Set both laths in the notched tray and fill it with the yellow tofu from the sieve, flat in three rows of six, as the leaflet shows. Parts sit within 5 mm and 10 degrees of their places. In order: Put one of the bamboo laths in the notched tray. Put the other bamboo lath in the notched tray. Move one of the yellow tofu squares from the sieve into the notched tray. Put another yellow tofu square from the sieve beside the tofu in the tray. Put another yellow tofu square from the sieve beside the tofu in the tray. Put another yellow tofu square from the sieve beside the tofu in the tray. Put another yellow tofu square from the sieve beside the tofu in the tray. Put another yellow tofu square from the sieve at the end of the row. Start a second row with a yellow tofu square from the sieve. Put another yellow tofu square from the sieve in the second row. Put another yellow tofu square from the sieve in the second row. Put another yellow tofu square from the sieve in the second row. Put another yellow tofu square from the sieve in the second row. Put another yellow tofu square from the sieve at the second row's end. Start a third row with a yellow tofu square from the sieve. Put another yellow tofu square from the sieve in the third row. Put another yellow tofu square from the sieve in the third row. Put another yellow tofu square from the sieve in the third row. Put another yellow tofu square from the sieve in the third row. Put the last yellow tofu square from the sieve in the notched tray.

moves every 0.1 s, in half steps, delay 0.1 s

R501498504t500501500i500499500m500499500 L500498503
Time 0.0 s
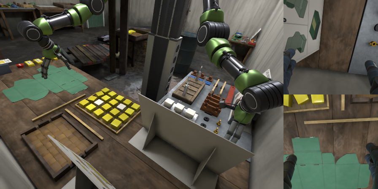C536 R390605432500600500446500416126t500425646i512574647m488574647e435519479 L602605343500600500555500584126t500575645i512426647m488426647e581529412

R503510513500494500500t500509500i500491500m500491500 L513490502493502498500
R509528526500486500500t500512500i500488500m500488500 L534478503483504496500
R519552547498474501500t500511499i500489499m500489499 L545456506469508495500
R529568565498466501500t500510499i500490499m500490499 L543428513458510494500
R539576585498458501500t500511500i500489500m500489500 L524400522449512493500
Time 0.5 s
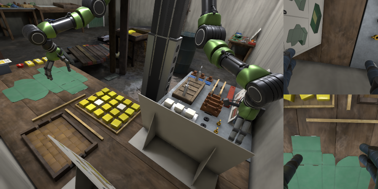C536 R392611437500600500454500411105t500438646i512560647m488560647e437522481 L607601342502599489557508582126t500575645i512426647m488426647e582533417

R546576600497454503500t500512500i500488500m500488500 L499374527445510492500
R551570612497450503500t500512500i500488500m500488500 L477358528444508490500
R555560616500450503500t500512500i500488500m500488500 L462352530444504490500
R553548608501454502500t500512500i500488500m500488500 L457352529446500489500
R547534589503462500500t500512500i500488500m500488500 L457354529447498490500
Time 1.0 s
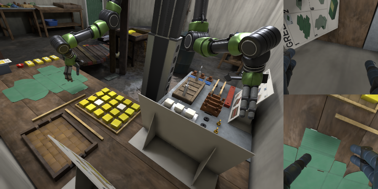C536 R402626458499600498487498401070t500456645i512543647m488543647e453540500 L605573347506587451563535569126t500575645i512426647m488426647e578544441

R535522562503474500500t500512500i500488500m500488500 L459356530448496492500
R520512536503486500500t500512500i500488500m500488500 L462360533449496493500
Rt500512500i500488500m500488500 L468374533454494495500
Rt500506499i500496499m500496499 L474396531463496497500
Rt500502500i500498500m500498500 L481424524473496499500
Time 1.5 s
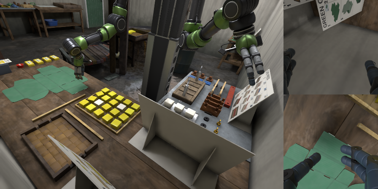C536 R407630469499600500502500400034t500474646i512525647m488525647e464546511 L598544353512563424564554555126t500575645i512426647m488426647e575548455

Rt500504499i500497499m500497499
Rt500513496i500490498m500490498 L498482507
Rt500501500i500499500m500499500 L501494502497500500500
Rt500506498i500495499m500495499 L501498502
Rt500494502i500503501m500503501
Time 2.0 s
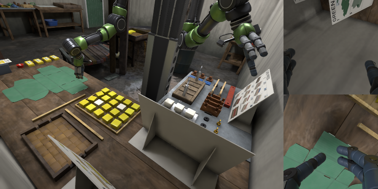C536 R407630469499600500502500400022t500481644i512520645m488520645e464546511 L596536354514556418563559551126t500575645i512426647m488426647e574548458

Ri500502501m500502501
Rt500495502
L501498504
R500498503
hold
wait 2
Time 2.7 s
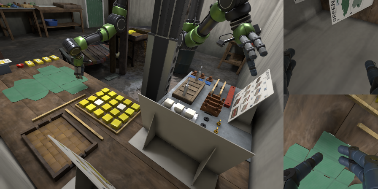C536 R407630469499600500502500400028t500477645i512522646m488522646e464546511 L596536355514556418563559551126t500575645i512426647m488426647e574548459

B500498502
B502493511
B505485523
B508476536
B510468548
L491494505 B512462558
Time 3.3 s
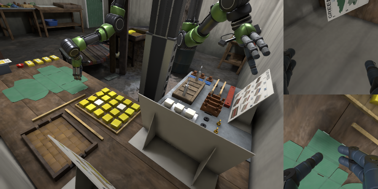C536 R406629462499600500508500400028t500477645i512522646m488522646e458546508 L601537360518556419560559555126t500575645i512426647m488426647e572548463

B514457566
B516453572
B518451576
B518451577
B517451576
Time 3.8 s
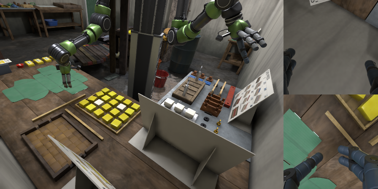C536 R398629436499600499532500405028t500477645i512522646m488522646e439545493 L612536385538556426545559568126t500575645i512426647m488426647e560548477

B516453573
B515456567
B513462559
R503498503 B511468550
B508475539
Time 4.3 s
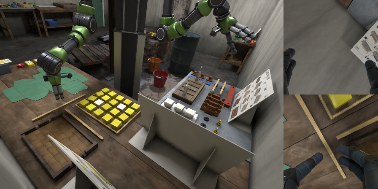C536 R398630407500600499555500417028t500477645i512522646m488522646e423546473 L618536413555556438526559577126t500575645i512426647m488426647e544548489

B505483526
B502492513
hold
hold
hold
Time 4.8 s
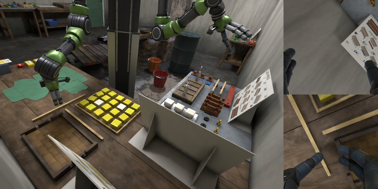C536 R400630398500600499562500422028t500477645i512522646m488522646e419546466 L619536422561556443519559579126t500575645i512426647m488426647e539548491

hold
hold
hold
hold
hold
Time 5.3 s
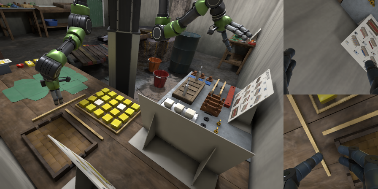C536 R401630398499600499562500422028t500477645i512522646m488522646e419546466 L620536422560556443519559579126t500575645i512426647m488426647e539548491

hold
R494498521500488500500
R485502541500476500500
R476518568500464500500
R471538577500458500500
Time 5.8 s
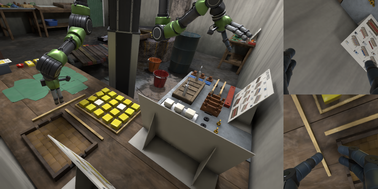C536 R400630401500600499567500425028t500477645i512522646m488522646e419546470 L619536422560556443519559579126t500575645i512426647m488426647e539548491

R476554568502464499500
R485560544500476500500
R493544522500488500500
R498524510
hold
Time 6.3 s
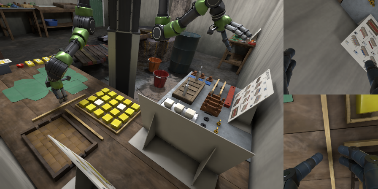C536 R395640412500600500582500442028t500477645i512522646m488522646e420548480 L619536423560556443519559579126t500575645i512426647m488426647e539548491

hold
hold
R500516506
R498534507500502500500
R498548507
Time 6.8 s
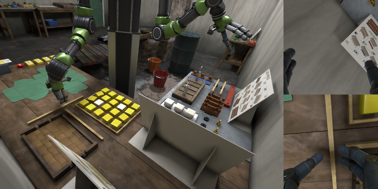C536 R395641413500600500582500443028t500477645i512522646m488522646e420548480 L619536422560556443519559579126t500575645i512426647m488426647e539548491

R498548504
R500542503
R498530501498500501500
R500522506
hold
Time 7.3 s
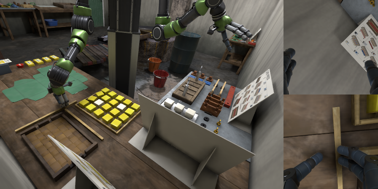C536 R395649413500600500581499442026t500477645i512520645m488520645e419548476 L620536422560556443519559579126t500575645i512426647m488426647e539548491

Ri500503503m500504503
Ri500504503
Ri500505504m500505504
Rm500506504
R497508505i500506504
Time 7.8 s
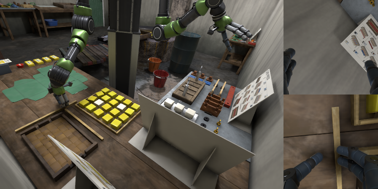C536 R396649413501600498582498442025t500477645i512519644m488519645e419548476 L620536423560556443519559579126t500575645i512426647m488426647e539548491

R497488505i500507504m500507504
R498466504i500507504m500507504
R500448503m500506502
R500448503i500499499m500499499
R501466504i500497498m500497498
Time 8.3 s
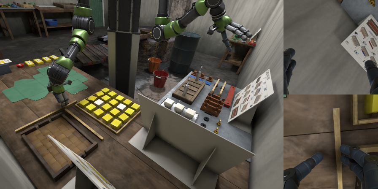C536 R395645413500600499581500442032t500477645i512526649m488526649e420548479 L619536422560556443519559579126t500575645i512426647m488426647e539549491

R501484504i500497498m500497498
Ri500498499m500498499
hold
hold
hold
